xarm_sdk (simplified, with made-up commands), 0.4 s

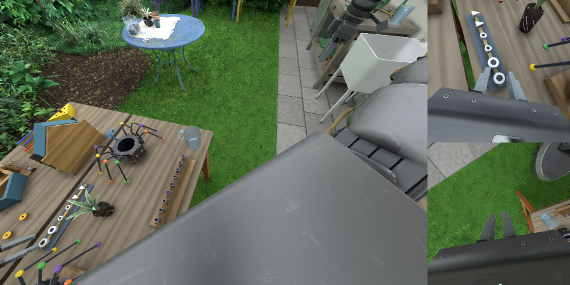R 395 -704 426, 12 7 -99, -54 84 0, 16. L 435 568 62, 21 -68 -70, -96 -30 0, 36. Base. Camera 110 -36 718, 46 -28 -84, -51 -86 0
right.set_servo_cartesian([394.8, -703.7, 426.5, -179.9, 7.9, -147.6])
right.set_gripper_position(125)
left.set_servo_cartesian([434.8, 567.8, 62.4, 179.9, -45.3, -72.8])
left.set_gripper_position(277)
base.move(0.0, 0.0, 0.0)

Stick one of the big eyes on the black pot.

right.set_servo_cartesian([394.8, -703.8, 426.5, -179.9, 7.9, -147.6])
left.set_servo_cartesian([429.8, 562.6, 41.0, 179.9, -45.3, -72.7])
base.move(-0.3, 0.0, 0.0)
